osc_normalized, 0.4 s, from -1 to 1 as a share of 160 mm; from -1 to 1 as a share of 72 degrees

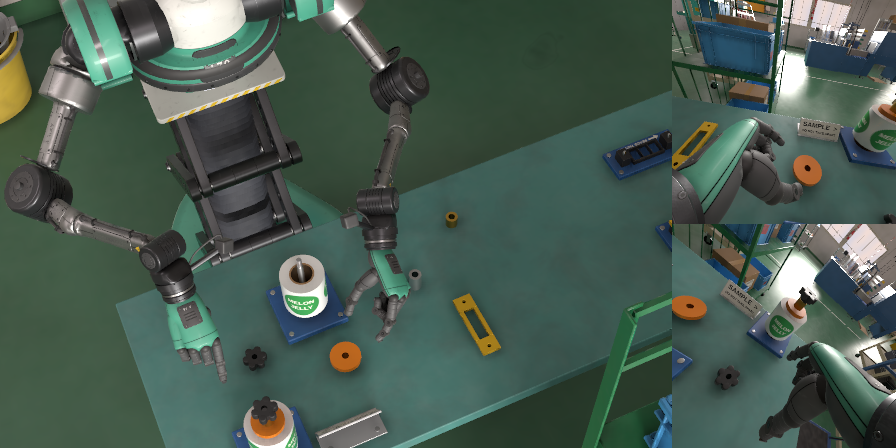R 617 -218 110, -1 0 -100, 100 2 -1, 73, tips 15 -13 123, 16 106 123, 6 44 74, -10 40 66, -22 39 60. L 665 60 82, 27 -66 -70, -93 -38 0, 42, tips 15 -8 124, 15 -86 126, 6 -44 74, -10 -40 66, -22 -39 60. Base. Camera 1584 -262 1813, -54 17 -82, 39 92 -7

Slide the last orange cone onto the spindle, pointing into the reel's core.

[0.001, -0.003, 0.003, -0.003, 0.000, 0.000, -0.50, 0.000, 0.000, 0.000, 0.000, 0.000, 0.000, 0.000, 0.000, 0.000, 0.000, 0.000, 0.000, 0.000, 0.000, 0.000, 0.031, -0.070, -0.059, 0.000, 0.000, 0.000, 0.13, 0.000, 0.000, 0.000, 0.000, 0.000, 0.000, 0.000, 0.000, 0.000, 0.000, 0.000, 0.000, 0.000, 0.000, 0.000, 0.000, 0.000, 0.000]
